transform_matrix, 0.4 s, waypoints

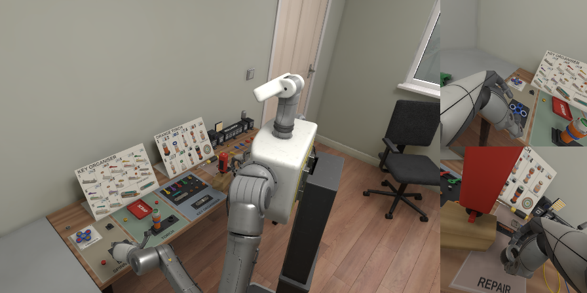R 377 -500 57, 0 0 -100, 89 -46 0, 36, tips 14 23 134, 26 74 135, 7 76 135, -11 45 62. L 527 283 151, 32 -69 -65, -91 -42 0, 24, tips 15 -23 122, 17 -79 124, 7 -47 80, -11 -43 71. Base. Camera -113 878 1152, 34 -77 -53, -90 -43 5
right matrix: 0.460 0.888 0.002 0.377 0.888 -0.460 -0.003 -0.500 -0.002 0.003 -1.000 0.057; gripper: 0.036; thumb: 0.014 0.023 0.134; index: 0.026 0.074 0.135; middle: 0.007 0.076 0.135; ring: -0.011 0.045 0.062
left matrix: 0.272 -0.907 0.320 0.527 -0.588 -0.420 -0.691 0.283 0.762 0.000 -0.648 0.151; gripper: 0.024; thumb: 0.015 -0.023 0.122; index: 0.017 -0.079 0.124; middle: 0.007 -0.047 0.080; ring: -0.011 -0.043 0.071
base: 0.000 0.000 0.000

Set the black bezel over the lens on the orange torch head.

right matrix: 0.420 0.907 0.004 0.378 0.907 -0.420 0.014 -0.501 0.015 -0.002 -1.000 0.073; gripper: 0.022; thumb: 0.015 0.039 0.131; index: 0.025 0.067 0.133; middle: 0.007 0.068 0.133; ring: -0.011 0.046 0.060
left matrix: 0.273 -0.908 0.318 0.527 -0.593 -0.420 -0.687 0.283 0.758 -0.001 -0.653 0.151; gripper: 0.025; thumb: 0.015 -0.022 0.122; middle: 0.007 -0.048 0.078; ring: -0.011 -0.044 0.070
